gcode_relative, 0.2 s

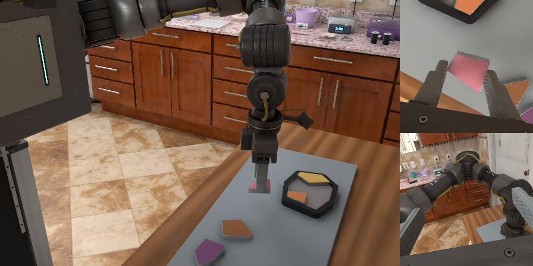R 320 84 494, 8 99 -7, 99 -7 7, 110. L 492 320 75, 0 -1 -100, 58 -82 0, 47. Camera 872 -333 570, -57 68 -46, 77 64 0

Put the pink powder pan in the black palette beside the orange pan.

T2 G91 G1 X14.4 Y10.6 Z6.5 A-0.2 B0.0 C21.9 S42.8
